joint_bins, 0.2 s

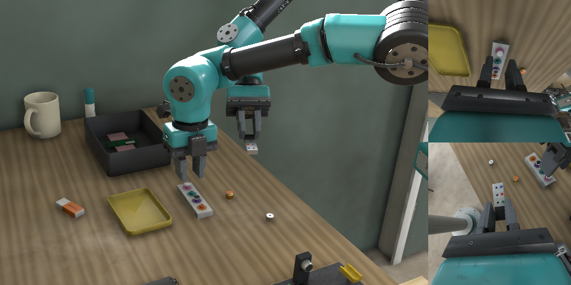R joints -1 42 91 47 51 64, 643 -115 938, 9 81 -58, 99 -11 0, 21. L joints -23 69 52 -20 68 -43, 785 -26 898, 0 0 -100, -97 -26 0, 26. Camera 901 870 1421, -16 -88 -45, -99 16 3

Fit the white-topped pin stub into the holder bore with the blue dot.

128 128 128 128 128 128 0 128 128 128 128 127 128 71
